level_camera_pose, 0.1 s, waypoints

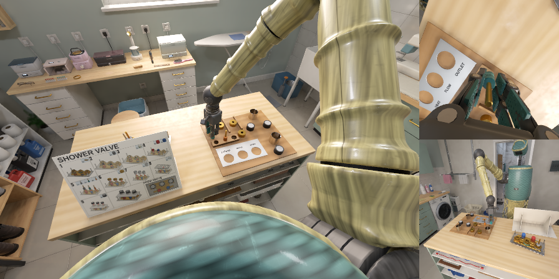R 15 637 587, 1 100 0, -59 0 80, 23. Base. Head -16 50. Camera 1615, 0 77 64, 100 0 0
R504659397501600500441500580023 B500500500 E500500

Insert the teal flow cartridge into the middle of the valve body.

R491654397501600500441500580013
